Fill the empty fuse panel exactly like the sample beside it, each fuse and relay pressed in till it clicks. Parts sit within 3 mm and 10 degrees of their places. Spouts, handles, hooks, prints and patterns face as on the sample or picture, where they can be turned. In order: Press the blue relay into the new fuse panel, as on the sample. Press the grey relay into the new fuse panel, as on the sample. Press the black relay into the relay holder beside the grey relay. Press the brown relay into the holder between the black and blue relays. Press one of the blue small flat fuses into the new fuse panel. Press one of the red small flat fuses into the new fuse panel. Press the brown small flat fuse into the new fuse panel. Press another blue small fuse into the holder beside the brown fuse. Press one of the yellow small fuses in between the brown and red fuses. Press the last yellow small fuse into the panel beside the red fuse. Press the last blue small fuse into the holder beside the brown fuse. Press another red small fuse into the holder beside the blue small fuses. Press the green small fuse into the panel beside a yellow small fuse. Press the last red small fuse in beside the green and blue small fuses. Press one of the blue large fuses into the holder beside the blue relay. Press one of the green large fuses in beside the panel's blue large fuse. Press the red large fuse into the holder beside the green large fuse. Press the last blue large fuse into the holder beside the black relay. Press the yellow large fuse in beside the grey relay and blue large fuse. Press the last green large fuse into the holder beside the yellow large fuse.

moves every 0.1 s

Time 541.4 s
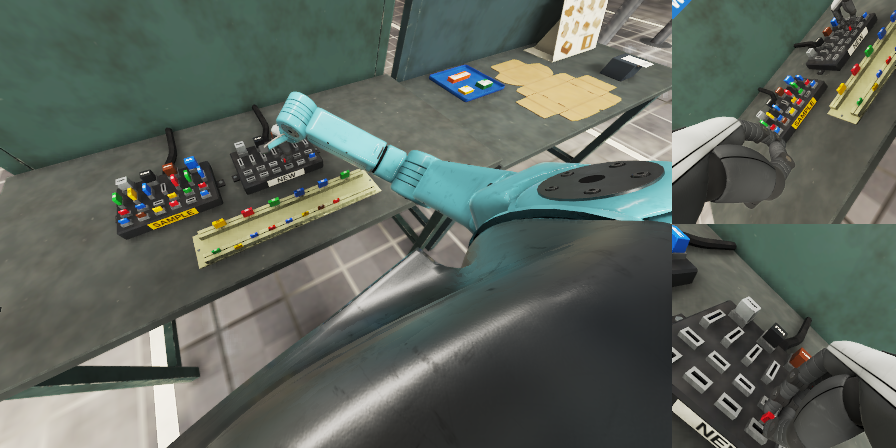C557 R463615382497600506453493588001t515538624i524553625m506554625e542583328 L393574247500600500522500402000t533422595i529390621m506460564e391534152

R501503500e504499502
hold
hold
R500501500500500499500
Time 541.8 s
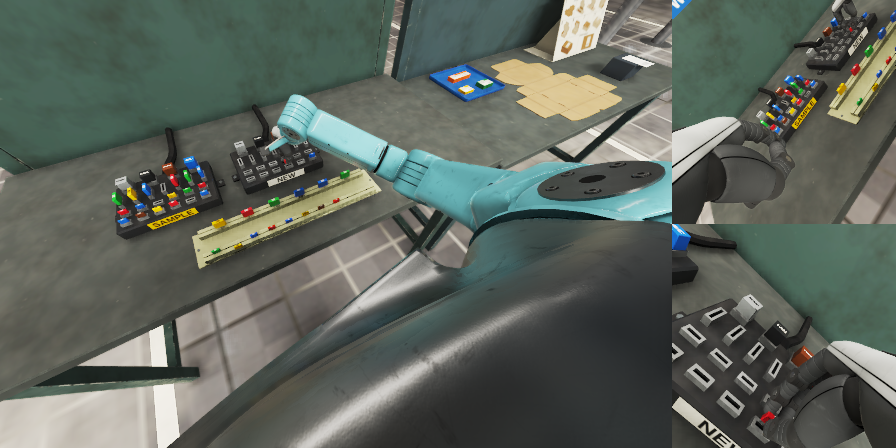C557 R463616382496600506453493588001t515538624i524553625m506554625e543583329 L393574247500600500522500402000t533422595i529390621m506460564e391534152

R500501501501501498500
R500502500501501498500
R500503500
R500505500
